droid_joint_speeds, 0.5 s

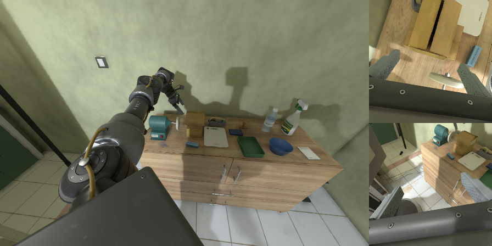R joints 77 46 -36 129 -64 29 -97, 397 -103 1204, -8 88 -47, 96 19 19, 110. L joints 100 55 -120 25 -63 49 -149, 593 689 992, 46 -27 -84, -64 -77 -10, 110. Torso joints 727. Camera 105 68 1439, 51 62 -59, 77 -63 0

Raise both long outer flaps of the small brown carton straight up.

[0.00, 0.00, 0.00, 0.00, 0.00, 0.00, 0.00, 0.00, 0.00, -0.09, -0.25, -0.04, 0.09, 0.08, 0.05, 0.00, 0.000]
